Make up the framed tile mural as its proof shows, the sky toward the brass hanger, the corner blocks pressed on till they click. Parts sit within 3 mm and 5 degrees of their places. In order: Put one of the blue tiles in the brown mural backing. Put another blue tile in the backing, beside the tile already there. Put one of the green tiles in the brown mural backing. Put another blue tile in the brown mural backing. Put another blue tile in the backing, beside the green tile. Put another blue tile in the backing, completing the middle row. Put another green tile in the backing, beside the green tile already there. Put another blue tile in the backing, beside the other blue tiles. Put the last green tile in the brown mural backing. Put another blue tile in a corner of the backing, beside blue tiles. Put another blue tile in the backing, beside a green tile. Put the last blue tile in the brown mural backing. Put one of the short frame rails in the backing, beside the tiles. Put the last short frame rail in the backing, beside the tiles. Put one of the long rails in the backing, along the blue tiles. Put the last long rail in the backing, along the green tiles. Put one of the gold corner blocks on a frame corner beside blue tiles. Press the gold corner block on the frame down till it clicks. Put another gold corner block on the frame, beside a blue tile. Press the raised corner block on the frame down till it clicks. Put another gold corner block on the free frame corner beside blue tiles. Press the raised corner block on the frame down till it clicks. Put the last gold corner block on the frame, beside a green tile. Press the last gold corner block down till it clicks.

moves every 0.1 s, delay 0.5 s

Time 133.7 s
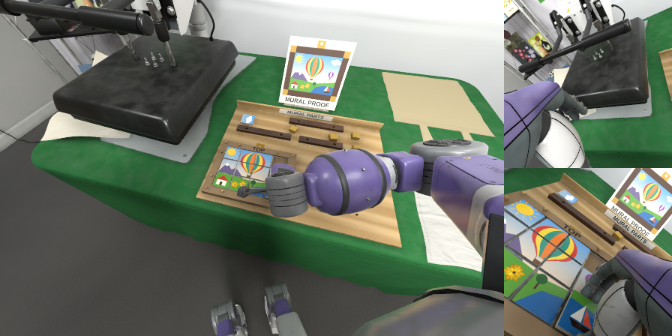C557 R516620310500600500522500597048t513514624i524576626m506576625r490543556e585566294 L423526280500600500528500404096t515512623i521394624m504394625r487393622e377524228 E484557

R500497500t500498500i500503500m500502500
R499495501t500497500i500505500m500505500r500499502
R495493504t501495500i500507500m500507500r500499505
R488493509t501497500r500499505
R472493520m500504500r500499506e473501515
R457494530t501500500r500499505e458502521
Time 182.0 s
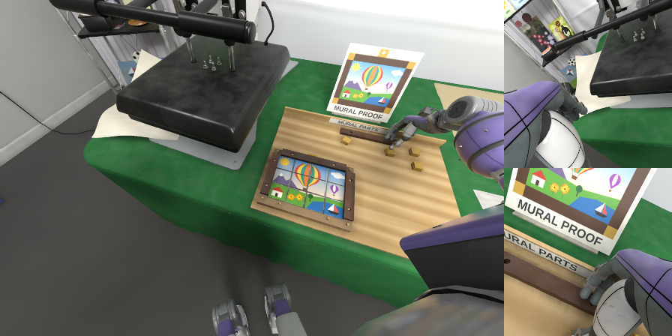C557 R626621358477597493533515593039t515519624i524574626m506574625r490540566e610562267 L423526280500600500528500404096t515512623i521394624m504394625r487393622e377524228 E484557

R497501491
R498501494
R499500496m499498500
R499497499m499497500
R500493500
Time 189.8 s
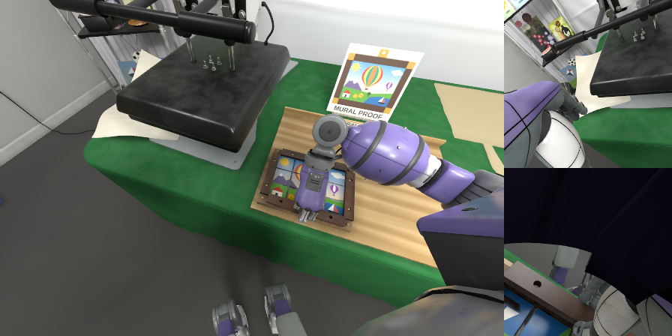C557 R536617293500600499468499405022t515528624i523566625m506566625r490543555e599569277 L423526280500600500528500404096t515512623i521394624m504394625r487393622e377524228 E484557

Re504480511
Re503480511
Re501481511
hold
Re500493504
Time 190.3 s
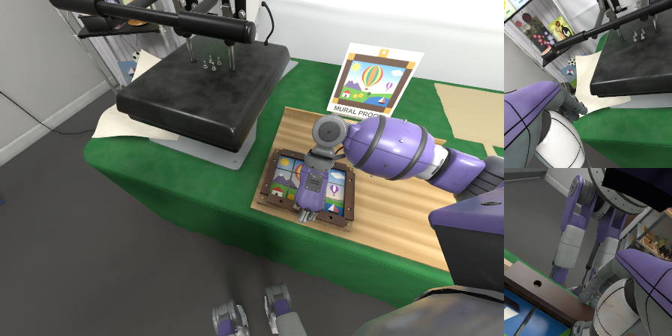C557 R536617293500600500468500405022t515528624i523566625m506566625r490543555e602560283 L423526280500600500528500404096t515512623i521394624m504394625r487393622e377524228 E484557

hold
hold
hold
R500501500500499500500
R500503501
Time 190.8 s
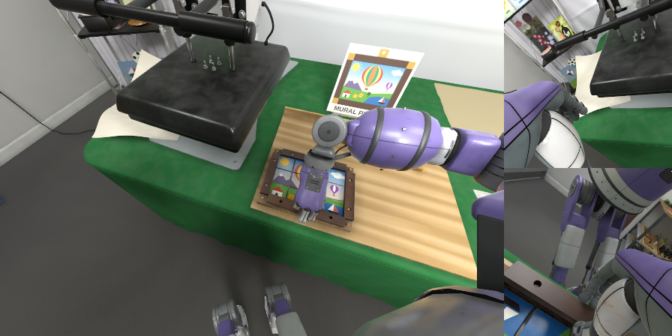C557 R536617293500600500468499405022t515528624i523566625m506566625r490543555e603553287 L423526280500600500528500404096t515512623i521394624m504394625r487393622e377524228 E484557

R500504501500499500500
R500505500
R500505500
R500505500
R500503500
R500502500
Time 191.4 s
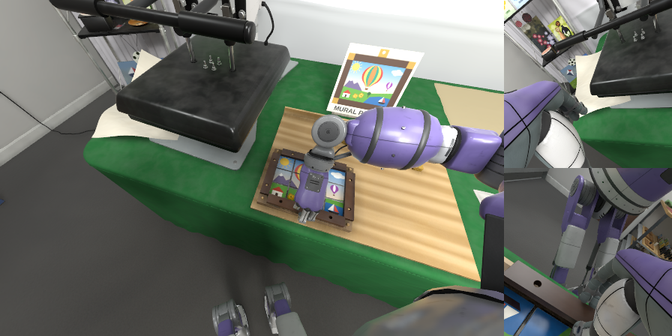C557 R536618294500600500469499405022t515528624i523566625m506566625r490543555e603553287 L423526280500600500528500404096t515512623i521394624m504394625r487393622e377524228 E484557

hold
hold
hold
Rt501506499i500497499m500497499
R500499500t500501500i500499500m500499500
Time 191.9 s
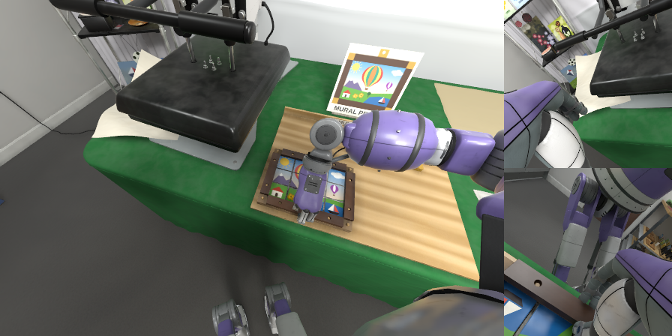C557 R536620294500600500470500405022t515528624i523566625m506566625r490543555e602553287 L423526280500600500528500404096t515512623i521394624m504394625r487393622e377524228 E484557

Rt500499500i500501500m500501500
R500498500t500499500i500502500m500502500
R500497500t500498500i500503500m500503500
R501494501t500498500i500503500m500503500
R502492503500502500500t500494500i500506500m500506500r500498504
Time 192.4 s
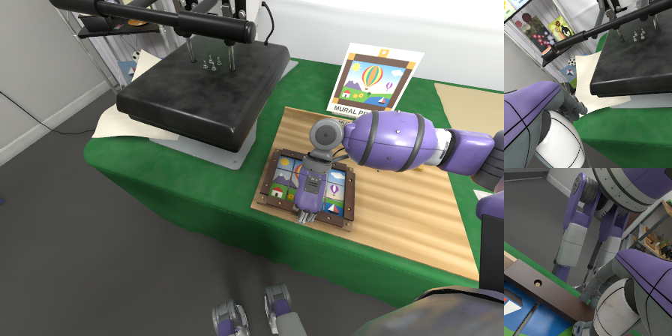C557 R536620294500600499470499405024t515527624i524566625m506566625r490543555e602553287 L423526280500600500528500404096t515512623i521394624m504394625r487393622e377524228 E484557

R505490506500505500500r500499505
R513491516499514500500r500499505
R522492528499523500500r500499506
R531495541499533500500r500499505
R536498548500539501500r500499504
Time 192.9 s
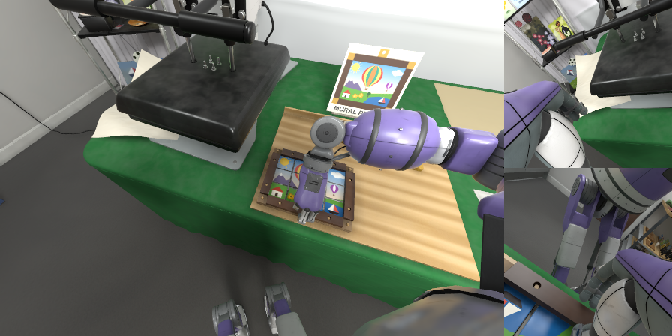C557 R536617294500600500469500405032t515524624i524570625m506570625r490543556e603552287 L423526280500600500528500404096t515512623i521394624m504394625r487393622e377524228 E484557

R541499555500544501500
R542500555500545501500r500500501
R543500556500545500500r500500501
R542500555500545500500
R541500555501544500500
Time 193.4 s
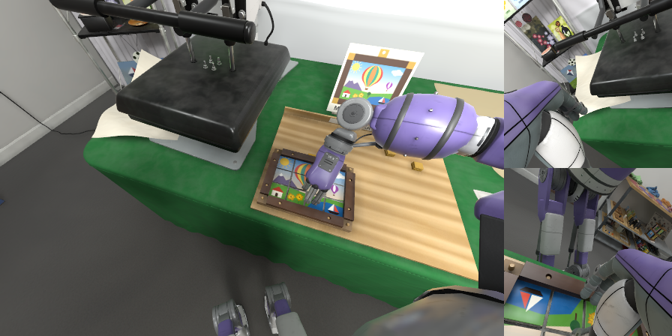C557 R548614310499600498430498428039t515520624i524574625m506574625r490541565e611544281 L423526280500600500528500404096t515512623i521394624m504394625r487393622e377524228 E484557

R541501555501545500500
R539502552501543501500e498499504
R537503550501541501500
R530505542501534500500
R521508530501525500500
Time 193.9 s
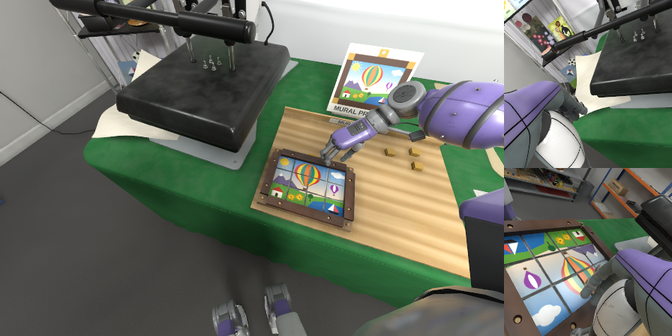C557 R570614339497600499400497501039t515520624i524574625m506574625r490540566e614540277 L423526280500600500528500404096t515512623i521394624m504394625r487393622e377524228 E484557

R511509516501514500500
R504510507
R501509502501501499500
R499507500
R499504500
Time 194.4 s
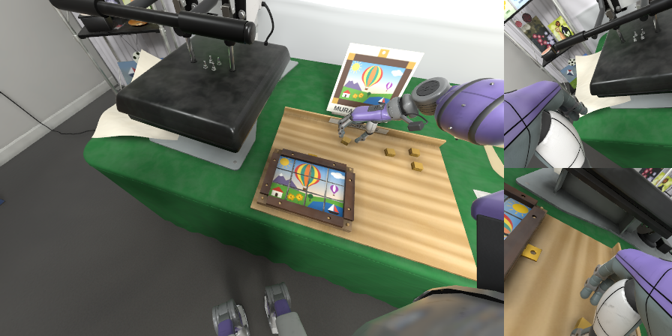C557 R587616362496600502421496561039t515520624i524574625m506574625r490540566e612542280 L423526280500600500528500404096t515512623i521394624m504394625r487393622e377524228 E484557

hold
hold
hold
R500503500
R500507500
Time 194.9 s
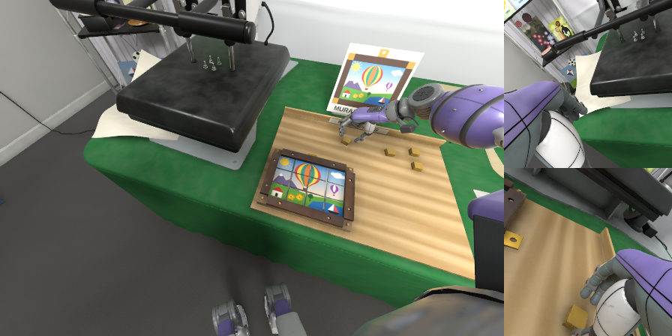C557 R589619363497600503424496565039t515520624i524574625m506574625r490540566e611545281 L423526280500600500528500404096t515512623i521394624m504394625r487393622e377524228 E484557

R500509500
R500508500
R499506500
R499504500
hold
hold
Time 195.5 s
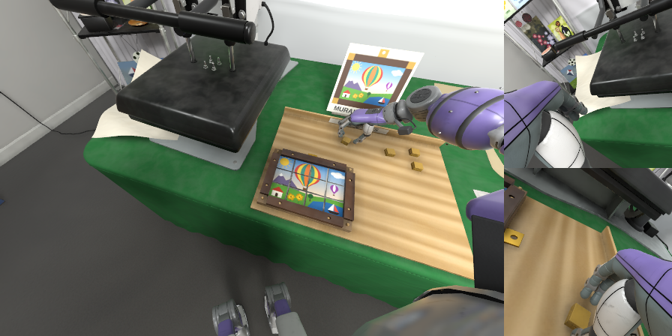C557 R589622364497600503424496565039t515520624i524574625m506574625r490540566e610546281 L423526280500600500528500404096t515512623i521394624m504394625r487393622e377524228 E484557

hold
Rt500505500i500495500m500494500
Rt500511500i500489500m500489500
Rt500503500i500499500m500499500
Rt501508498i500497499m500497498r500500498
Rt500502499i500498499m500498499r500499500
Rt500506499i500494499m500494499r500500499
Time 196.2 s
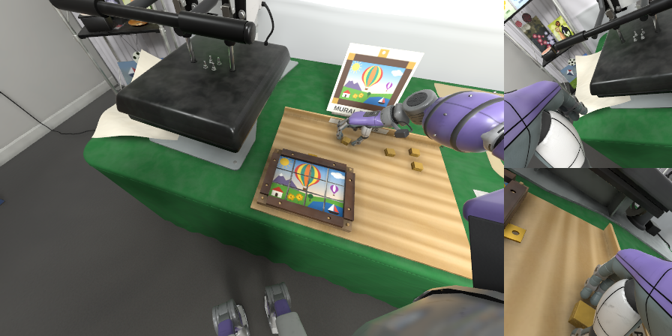C557 R588623364497600503424496565039t515520624i524574625m506574625r490540566e609547282 L423526280500600500528500404096t515512623i521394624m504394625r487393622e377524228 E484557

Rt500510498i499493499m500493499r500500497
Rt501512497
R500497500t501513497r500500497
R501492500r500500497
R500486499t501512497m500494498
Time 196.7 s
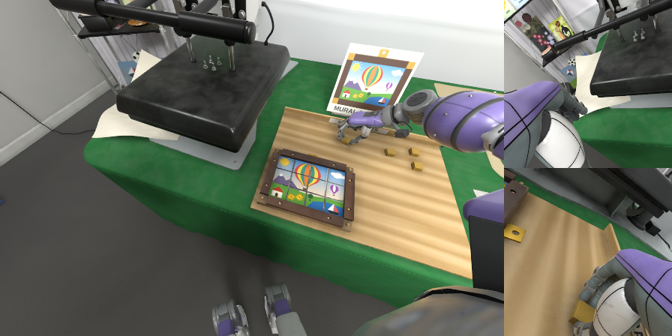C557 R588623364497600503424496565025t515527624i524567625m506567625r490540565e609547282 L423526280500600500528500404096t515512623i521394624m504394625r487393622e377524228 E484557

R499482497i499494499r500501497
R496481485500495500500
R492483465500488501500r500501497
R488487448500483501500
R486493439499481500500
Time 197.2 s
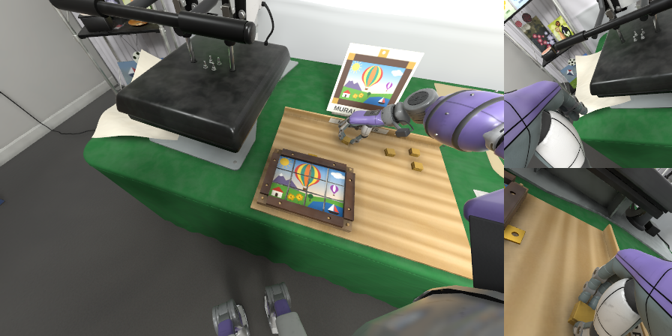C557 R589621364497600503424496565023t515528624i524566625m506566625r490540561e610545281 L423526280500600500528500404096t515512623i521394624m504394625r487393622e377524228 E484557

R486498441499481500500m499494498r500501499
R487502448499483501500
R491504463499488501500
R495505481499493501500
R499505495
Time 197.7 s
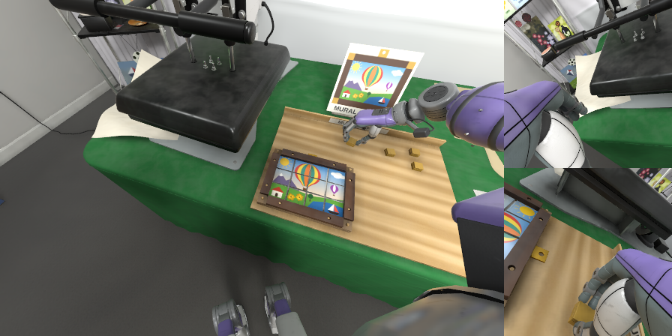C557 R585613348496600503414495551023t515528624i523566625m507566625r490541557e619532270 L423526280500600500528500404096t515512623i521394624m504394625r487393622e377524228 E484557

R500505500
hold
R500501500
hold
hold
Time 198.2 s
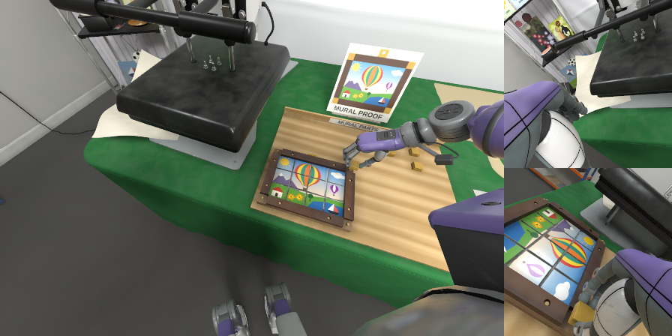C557 R580614329496600502405495531023t515528624i523566625m506566625r490542556e621525266 L423526280500600500528500404096t515512623i521394624m504394625r487393622e377524228 E484557

R501501501t501508498i500495499m500495498r500501499
R502502501500499500500t501507499i500496499m500496499
R502503501t501505499i500497499
R500504500m500497499r500500501
R499504499t500505499i500498499r500499502
R498504499t500504499m500498499
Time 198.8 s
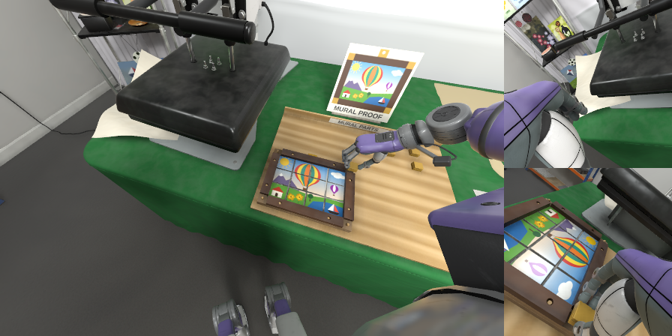C557 R580615329495600501405495531023t515528624i523566626m506566625r490543556e621526266 L423526280500600500528500404096t515512623i521394624m504394625r487393622e377524228 E484557

R499503499r500499502
R499503500r500499502
R500502500i500499500
Rt500504499
Rr500500501
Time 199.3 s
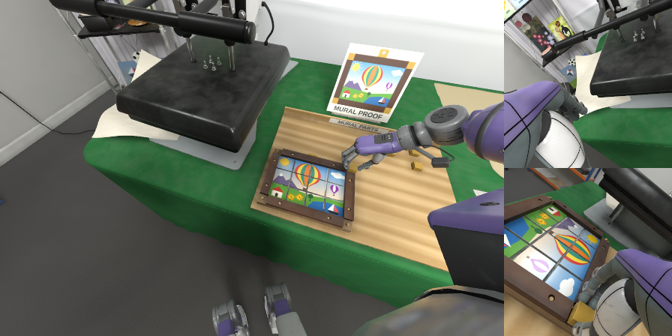C557 R580617329495600501405495530024t515527624i524566625m506565625r490543557e620527266 L423526280500600500528500404096t515512623i521394624m504394625r487393622e377524228 E484557

hold
Rt500503500m500499500
Rt500501500i500499500
Rt500499500i500501500m500501500r500500499
Rt500499500i500502500m500501500
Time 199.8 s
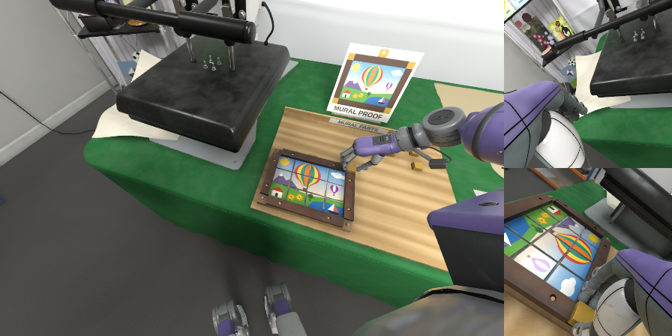C557 R580618329495600501405495530024t515527624i524566625m506566625r490542559e620528267 L423526280500600500528500404096t515512623i521394624m504394625r487393622e377524228 E484557

Rt500498500i500502500m500502500
Rt500498500i500503500m500502500
Ri500502500m500502500
hold
Rm500502500r500500501
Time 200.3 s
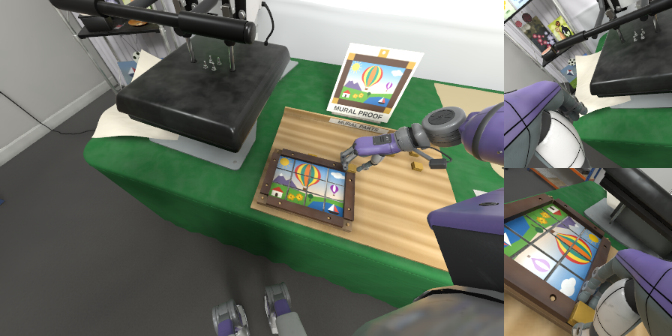C557 R580618329495600501405495530026t515526624i524567625m506567625r490542559e620528267 L423526280500600500528500404096t515512623i521394624m504394625r487393622e377524228 E484557

R500497500r500499504
R500494500t500499500r500499505
R499491501r500499505
R497490501r500500504
R493492503
R489495505r500500501
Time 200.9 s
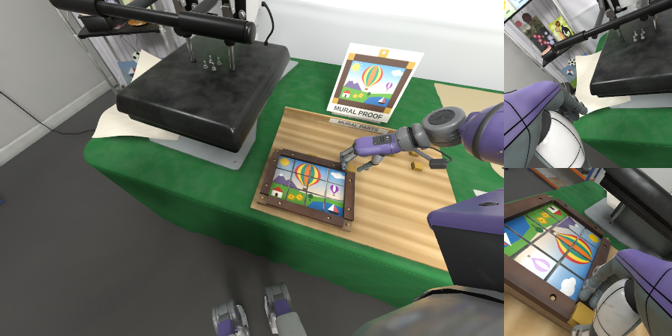C557 R580617329495600501405495530031t515524624i524570625m506570625r490541560e620528267 L423526280500600500528500404096t515512623i521394624m504394625r487393622e377524228 E484557

R487499506
R487500506
R491500504
R497500502
hold
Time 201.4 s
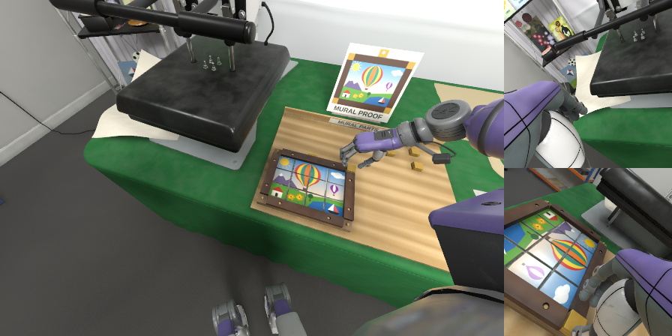C557 R578613330495600501405495530032t515523624i524570625m506570625r490541566e620526266 L423526280500600500528500404096t515512623i521394624m504394625r487393622e377524228 E484557

hold
R500504500
R500508500
R500509500
R500508500
R500507500
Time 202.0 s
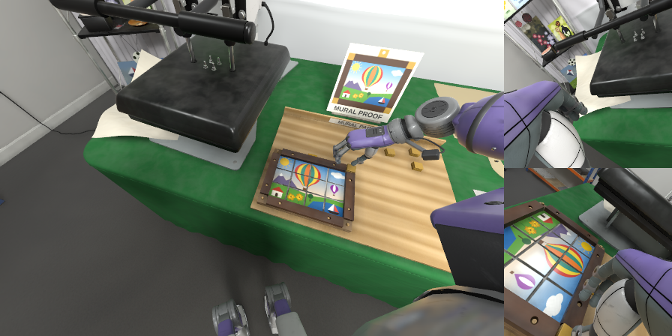C557 R574613332495600501405495530032t515523624i524570625m506570625r490540566e620529268 L423526280500600500528500404096t515512623i521394624m504394625r487393622e377524228 E484557

R500509499
R500509499500500500500
R500510499
Rt499499501
Rt499498501
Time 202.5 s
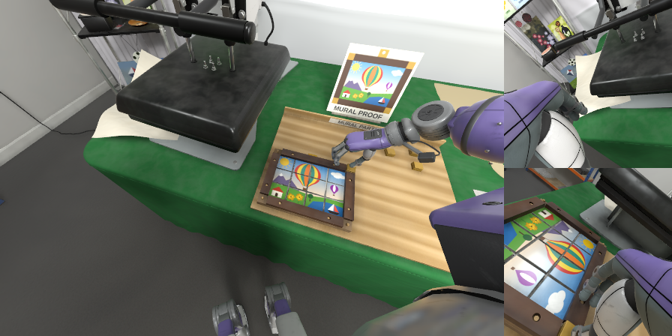C557 R574616332495600501405495530032t516524624i524570625m506570625r490540566e620530269 L423526280500600500528500404096t515512623i521394624m504394625r487393622e377524228 E484557

hold
hold
R499503499t498493501i499504500m500504500
R499498499t498492501
R500495500t499491501
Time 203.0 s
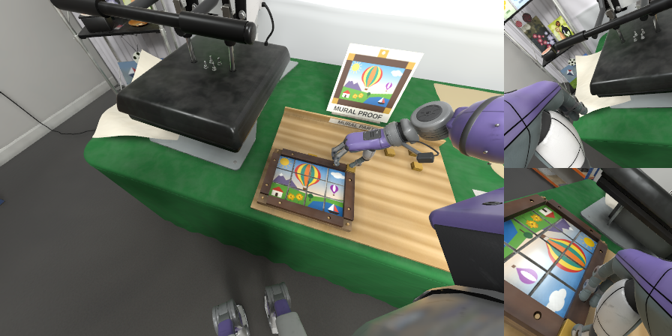C557 R574617332497600501405497531031t516524624i524570625m506570625r490540566e620531269 L423527280500600500528500404096t515512623i521394624m504394625r487393622e377525229 E484557

R501494501501501501500i500501500
R505494502501505500500t501501500
R513495505500511500500
R530495510500524500500t501503500
R546496516500537501500
R556497519500546500500e504482487
R557498520500547500500e502486491
